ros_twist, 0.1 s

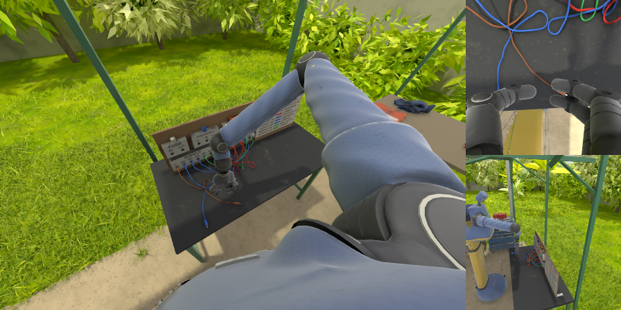R 541 -159 105, -1 2 -100, -3 -100 -2, 24, tips 0 -24 159, 15 22 160, -15 23 160. Base. Head -23 49. Camera 129 -37 913, 60 -26 -76, -40 -92 0

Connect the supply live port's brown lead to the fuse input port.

twist: {linear: {x: -0.088, y: -0.096, z: -0.103}, angular: {x: 0.01, y: -0.03, z: 1.40}}
gripper: {position: 0.024}
thumb: {thumb_x: 0.000, thumb_y: 0.000, thumb_z: 0.000}
index: {index_x: 0.000, index_y: 0.000, index_z: 0.000}
middle: {middle_x: 0.000, middle_y: 0.000, middle_z: 0.000}
cmd_vel: {linear: {x: 0.000, y: 0.000}, angular: {z: 0.00}}
head: {pan: 0.00, tilt: 0.00}
